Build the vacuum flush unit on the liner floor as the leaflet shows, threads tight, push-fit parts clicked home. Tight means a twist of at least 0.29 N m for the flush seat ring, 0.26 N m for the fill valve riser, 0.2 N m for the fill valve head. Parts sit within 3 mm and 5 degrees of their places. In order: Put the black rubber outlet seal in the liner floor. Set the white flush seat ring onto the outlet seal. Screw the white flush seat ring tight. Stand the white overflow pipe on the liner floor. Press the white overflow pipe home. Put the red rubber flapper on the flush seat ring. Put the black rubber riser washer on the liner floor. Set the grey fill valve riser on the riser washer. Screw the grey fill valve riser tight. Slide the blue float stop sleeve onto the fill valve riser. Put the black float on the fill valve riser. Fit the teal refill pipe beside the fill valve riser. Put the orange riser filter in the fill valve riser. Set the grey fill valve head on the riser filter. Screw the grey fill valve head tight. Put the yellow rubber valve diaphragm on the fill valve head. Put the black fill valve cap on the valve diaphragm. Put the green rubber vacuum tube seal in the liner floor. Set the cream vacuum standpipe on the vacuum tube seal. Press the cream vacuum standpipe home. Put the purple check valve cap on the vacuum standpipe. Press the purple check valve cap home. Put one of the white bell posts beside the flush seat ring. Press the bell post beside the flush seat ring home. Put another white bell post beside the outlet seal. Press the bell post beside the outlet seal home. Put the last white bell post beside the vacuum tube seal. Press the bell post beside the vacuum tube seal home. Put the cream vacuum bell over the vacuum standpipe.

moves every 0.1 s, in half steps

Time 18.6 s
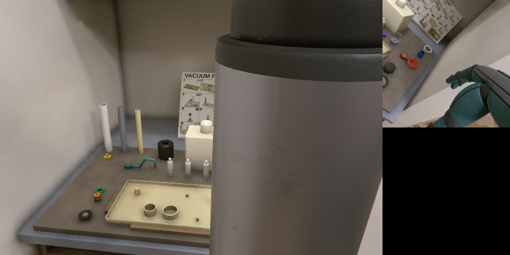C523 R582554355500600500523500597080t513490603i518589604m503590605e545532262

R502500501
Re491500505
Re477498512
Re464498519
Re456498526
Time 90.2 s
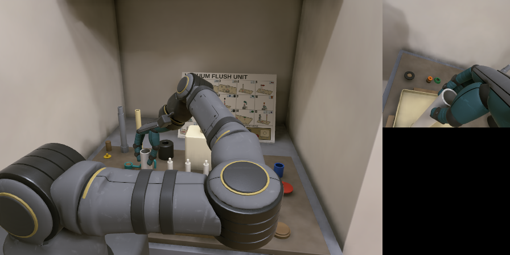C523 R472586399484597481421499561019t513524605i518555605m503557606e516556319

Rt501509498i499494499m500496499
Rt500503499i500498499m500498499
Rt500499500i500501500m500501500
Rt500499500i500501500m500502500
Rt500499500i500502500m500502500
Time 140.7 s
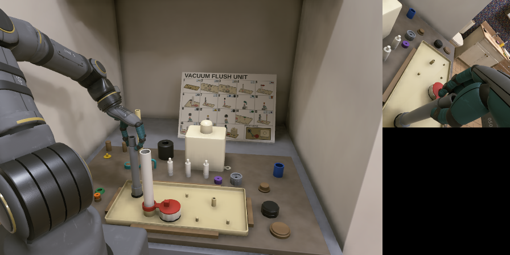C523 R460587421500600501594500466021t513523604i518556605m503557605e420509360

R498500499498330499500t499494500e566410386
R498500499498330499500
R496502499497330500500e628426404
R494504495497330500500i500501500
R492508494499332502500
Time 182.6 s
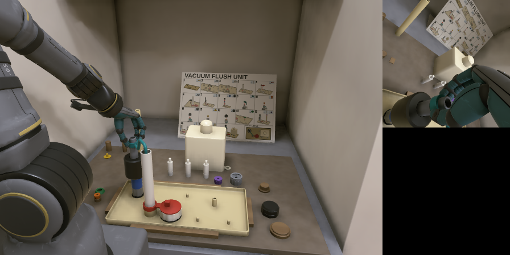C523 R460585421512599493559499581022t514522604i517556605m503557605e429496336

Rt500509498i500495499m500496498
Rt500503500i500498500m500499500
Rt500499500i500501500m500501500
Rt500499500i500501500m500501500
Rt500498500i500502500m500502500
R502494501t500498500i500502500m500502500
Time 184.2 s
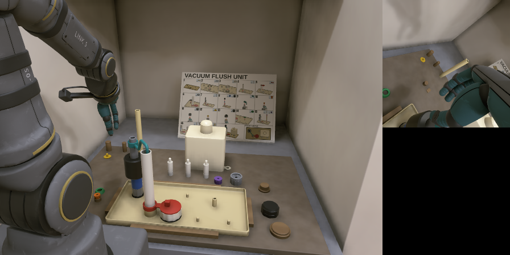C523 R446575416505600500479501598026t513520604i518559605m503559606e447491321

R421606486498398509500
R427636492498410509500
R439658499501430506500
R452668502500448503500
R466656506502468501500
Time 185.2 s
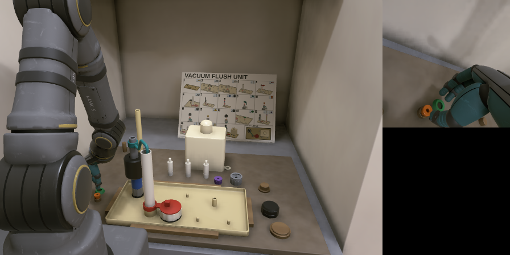C523 R431616415500600500430500572026t513520604i518559605m503559606e451500361

hold
hold
R501518498
R503536500
R503550500
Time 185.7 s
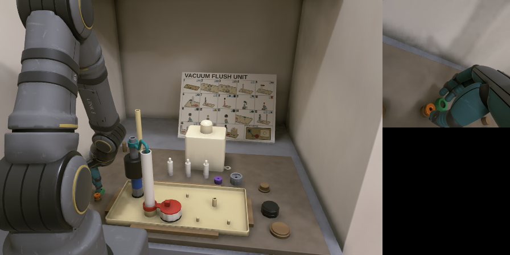C523 R431619415500600500430500572026t513520604i518559605m503559606e451501362

R503552500
R501540498
hold
hold
Rt500503500i500498500m500496500
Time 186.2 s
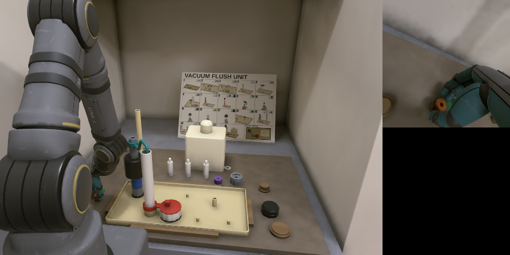C523 R431625415500600500430500572026t513520604i518558605m503559606e450506368

Rt500505500i500496500m500494500
Ri500496500m500494499
Rt500504500i500496500m500495499
Rt500504500i500496500m500497500
Rt500502500i500499500m500499500
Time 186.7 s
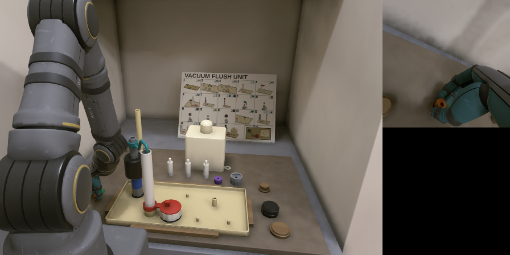C523 R431625415500600500430500572014t513526605i518553605m503552605e450506368

Rt500505498i500498499m500498499
Rt500503499
R502498501t500504499i500497499m500497499
R502494501
R502486501i500498500
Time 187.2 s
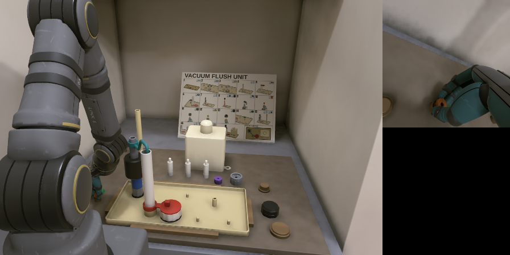C523 R431624415500600500430500572012t513526604i518551604m503551605e450505368

R503472500
R503458500
R503462500
hold
hold
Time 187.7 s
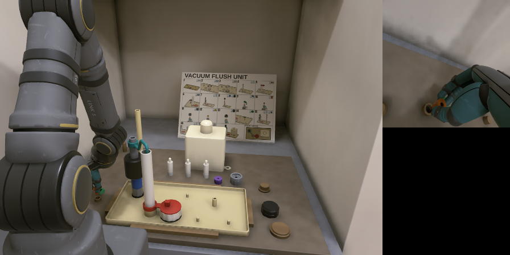C523 R431619415500600500430500572012t513526604i518552605m503551605e451502363

R500496500
hold
hold
R510464503502498501500
R522428505502496501500
R543384507502494501500
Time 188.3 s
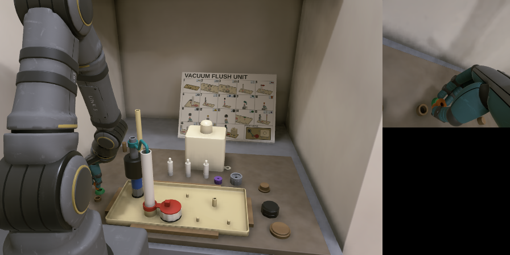C523 R433613415499600501430499571012t513526604i518552605m503551605e451500360

R559356507500492500500
R575342510498490499500
R583336509498488499500t500505499
R593338509497486497500
R596346512497480497500m501497499
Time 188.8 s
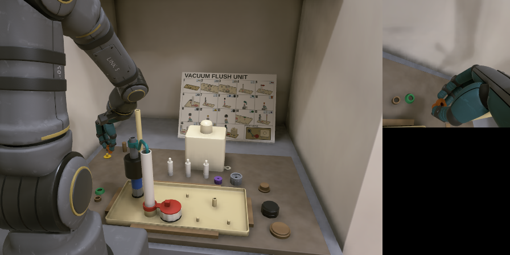C523 R446584417499600501424498565012t513527604i518552605m503551605e453493341

R594378512497474497500
R582418513498466499500
R564470511497468500500
R543508507499474502500
R525522505499484502500
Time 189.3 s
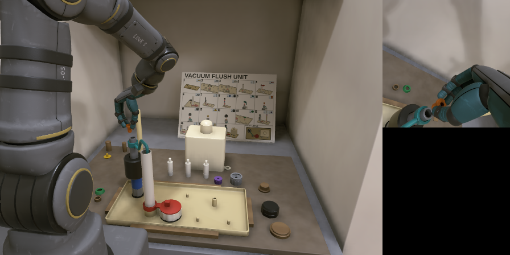C523 R459572419499600500414500552012t513527604i518552605m504551605e455493343

R513520503500492500500
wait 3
R500500500
hold
R500502500
R500506500
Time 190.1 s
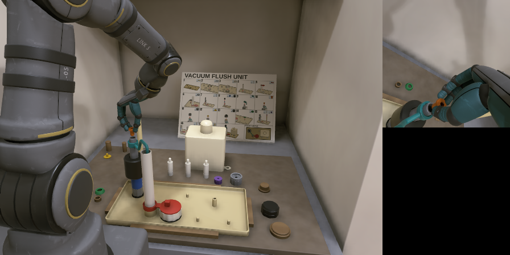C523 R460574420500600500413500549012t513527604i518552605m504551605e456494345

R500510500
R500512500
R500512500
R500512500
R502512501
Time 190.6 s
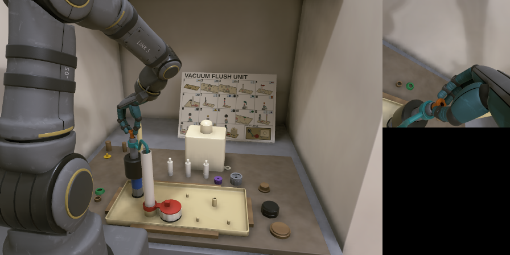C523 R460576419500600500413500548012t513527604i518552605m504551605e456494346

R502512501
R502514501
R502514501
R500514500
R500512500
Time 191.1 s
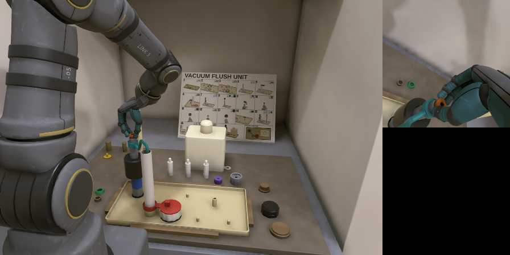C523 R460579420500600500413500549012t513527604i518552605m504551605e456494347

hold
hold
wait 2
Rt500503499m500497499
Rt500501500i500499500m500499500
Rt500499500i500501500m500501500
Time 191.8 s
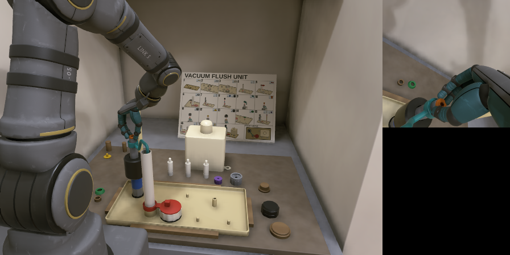C523 R460580419500600500413500549012t513526604i518552605m504551605e457495348

Rt500499500i500502500m500502500
Rt500498500i500503500m500502500
R502496501t500498500i500503500m500503500
R502480501t500497500i500503500m500504500
R506464502t500498500m500503500
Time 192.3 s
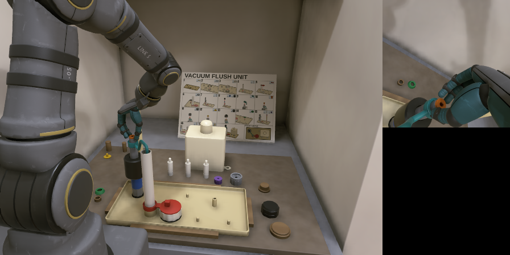C523 R460579420500600500413500549019t513523605i518555605m504555605e457495348

R523456516500504500500t500493500i500507500m500507500
R550460531500508500500t500488500i500512500m500512500
R589474542500514500500t500488500i500511500m500512500
R622492543500520500500i500507500
R645518531500524500500m500503500
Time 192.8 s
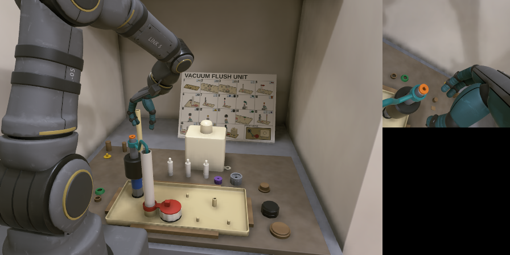C523 R470573425500600500415500553044t513511605i518568605m504569605e459496351

R658544516500528500500
R661570506500528500500
R658588500500528500500
R652602501500526500500
R647610504500524497500
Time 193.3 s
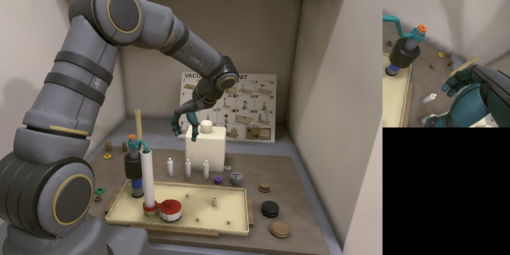C523 R499585427499600500426499567047t513510605i518569605m504569605e471505362

R641616515500522497500e583596560
R639618526500522497500e585614557
R633618540501522498500
R626614549501520498500
R604602549501518498500
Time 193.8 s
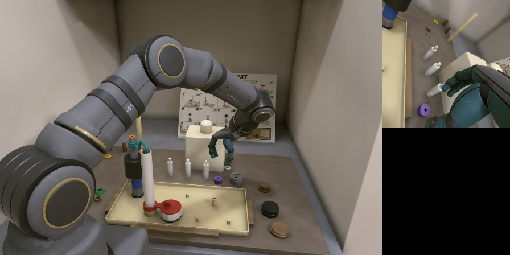C523 R525606432499600499436500577047t513510605i518569605m504569605e487526373

R578584544501516498500
R547556531
R523530519
hold
hold
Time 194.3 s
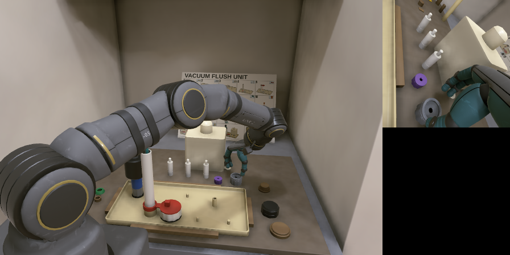C523 R535617437500600499442500581047t513510605i518569605m504569605e495544374

hold
hold
R503516500
R504534498500502500500
R504548498
R501550498t500504500i500497500m500497500
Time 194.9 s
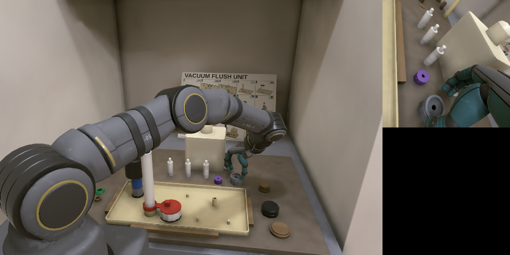C523 R536621437500600500442500582047t513510605i518569605m504569605e495546374

R500538500t500509500i500491500m500491500
Rt500513500i500488500m500488500
R500510500t500508500i500492500
Rt500504499i500498499m500500499
Rt501511497i499496498m500499498
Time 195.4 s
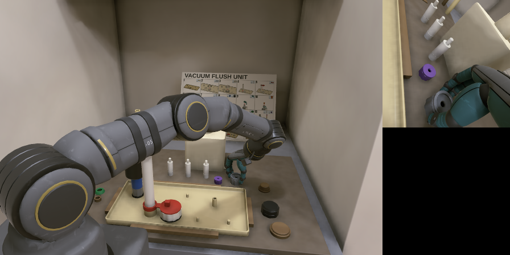C523 R536626438500600500442500582032t513516605i518560606m504560606e496549374

Rt501517496i499492498m500497498
hold
R500500500i500489498m500494499
R500488500
R496472499500498500500
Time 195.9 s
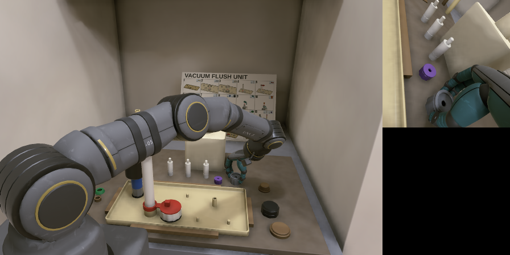C523 R536626438500600500442500582030t513518604i518561605m503562605e496549374

R471446491500486500500
R441422487500472500500
R406398479500460500500
R384382474500454500500e426368499
R368370469500452500500
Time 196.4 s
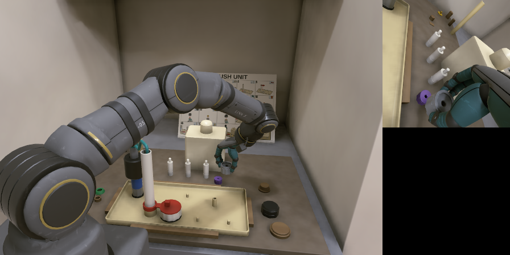C523 R525612435500600500430500571030t513518604i518560605m503561605e489533375

R362366467499450502500
R357364466499446502500
R357366466499442502500
R356370464499434502500
R353374462499428502500
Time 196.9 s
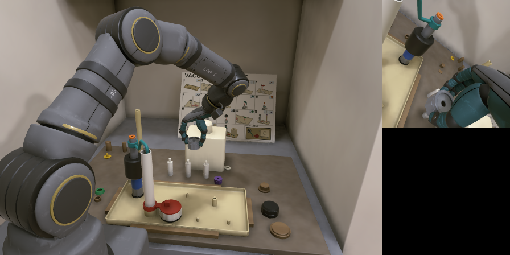C523 R499587429501600501410500543030t513518604i518560605m503561605e474511369

R346384461499418502500
R341398460497408500500
R344430463497404500500
R356462467497406500500
R387500474499420502500
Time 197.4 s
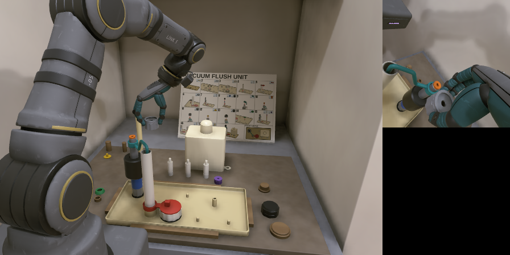C523 R471570422501600501401501489030t513518604i518560605m503561605e462502361

R420526481499438502500
R455530489499460502500
R478522495
hold
hold
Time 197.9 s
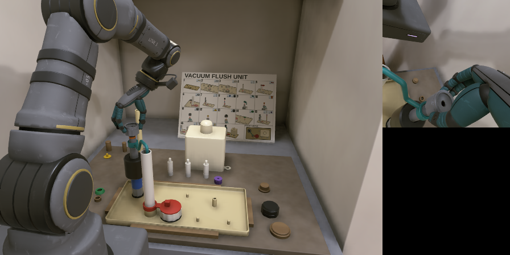C523 R460574420500600500408500462030t513518604i518560605m503561605e459502363

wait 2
R502500501
R502502501
R502506501498502499500
R502508501
R502510501
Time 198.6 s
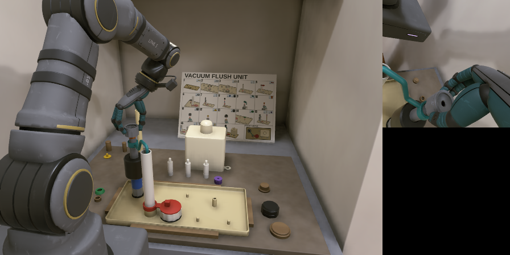C523 R460575420500600499408500462030t513518604i518560605m503561605e459503363

R502512501
R502512501
R501512498
R501512498
R501512498
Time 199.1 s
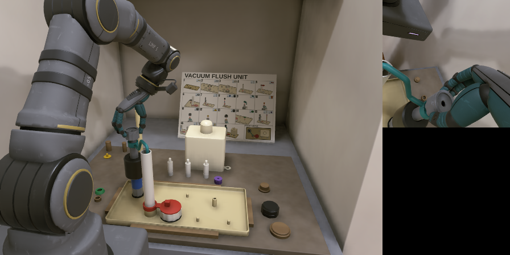C523 R460578420501600499407500462030t513518604i518560605m503561605e459503364

R502510501
hold
hold
hold
R500502500502546501500e492484478
R499504502500592503500
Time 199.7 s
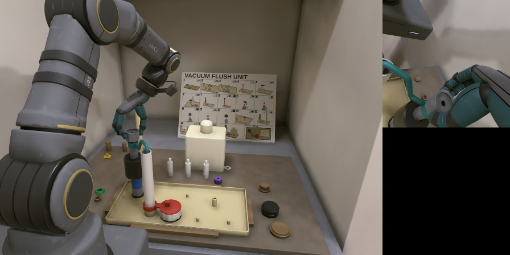C523 R460578420500600499407500465030t513518604i518560605m503561605e459503364

R499504502500634503500t502516497i499490498
R499502502500652503500
R499502502499660502500
R499502502499664502500
R500504503499664502500
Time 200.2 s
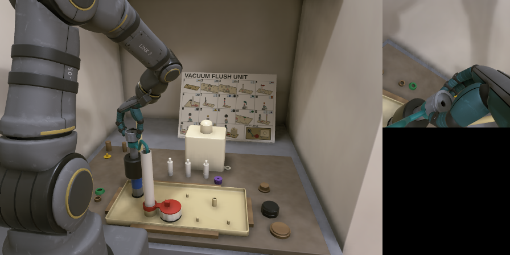C523 R460579420500600500415500552030t513517605i518560605m503561605e456494347

R502504501499662502500
R502504501502640501500
R502504501502614501500
R502504501503592500500
R502504501502580501500
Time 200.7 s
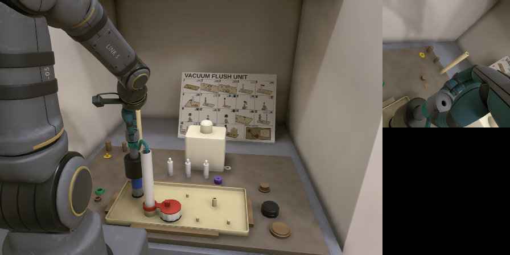C523 R460579420499600499485501599030t513518605i518561605m503561605e453491330

R502502501503574500500
R502502501502572501500
R500504503502572501500
R503504503500572500500
R503504503500578500500
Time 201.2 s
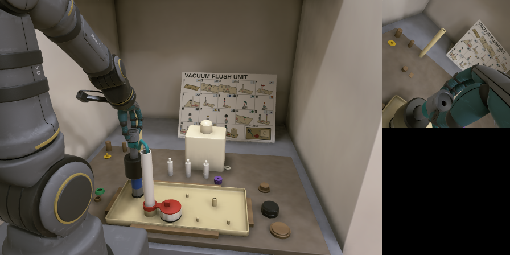C523 R460579420498600500531501595030t513518605i518561605m503562605e448491328

R503504503501596498500
R503504503501618498500
R506502502503638497500
R506502502503652497500
R506502502501660496500
